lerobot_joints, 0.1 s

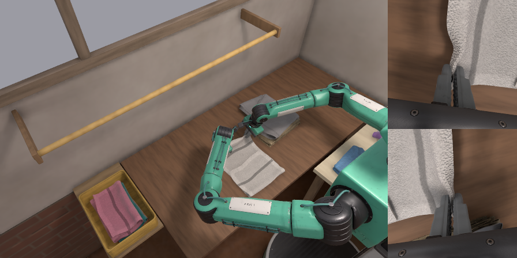R joints 76 16 -92 81 67 -72 -21, 669 4 69, 23 9 -97, 97 -3 23, 4. L joints 67 38 -79 90 66 -74 -40, 670 189 68, 22 -10 -97, -98 2 -22, 4. Torso joints 615. Base. Camera 25 755 1258, 55 -35 -76, -58 -82 -4
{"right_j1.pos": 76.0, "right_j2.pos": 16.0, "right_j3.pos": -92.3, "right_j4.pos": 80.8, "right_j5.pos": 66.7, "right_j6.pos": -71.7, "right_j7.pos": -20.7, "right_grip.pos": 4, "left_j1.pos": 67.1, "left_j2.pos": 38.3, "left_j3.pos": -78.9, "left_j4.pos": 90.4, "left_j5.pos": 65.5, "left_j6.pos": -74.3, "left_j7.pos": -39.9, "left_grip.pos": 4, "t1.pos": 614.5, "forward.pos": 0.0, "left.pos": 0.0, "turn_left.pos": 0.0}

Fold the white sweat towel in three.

{"right_j1.pos": 77.5, "right_j2.pos": 19.3, "right_j3.pos": -94.0, "right_j4.pos": 90.5, "right_j5.pos": 59.9, "right_j6.pos": -70.4, "right_j7.pos": -13.0, "right_grip.pos": 3, "left_j1.pos": 66.0, "left_j2.pos": 43.1, "left_j3.pos": -78.4, "left_j4.pos": 100.3, "left_j5.pos": 59.2, "left_j6.pos": -71.3, "left_j7.pos": -34.0, "left_grip.pos": 3, "t1.pos": 615.3, "forward.pos": 0.1, "left.pos": -0.2, "turn_left.pos": 0.0}
